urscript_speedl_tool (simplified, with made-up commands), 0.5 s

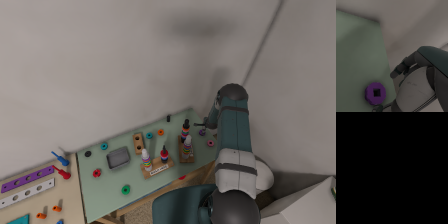R 245 961 621, -8 99 -7, 27 9 96, 40, tips 15 9 124, 15 84 126, 6 44 74. Base. Camera 1033, 0 78 63, 100 0 0

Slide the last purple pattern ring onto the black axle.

speedl(in_tool([-0.005, 0.014, 0.032, -0.12, -0.09, -0.12]), a=5)
rq_move(166)
set_thumb([0.001, 0.009, 0.000])
set_index([0.000, -0.009, 0.000])
set_middle([-0.001, 0.000, 0.000])
set_base([0.000, 0.000, 0.000])
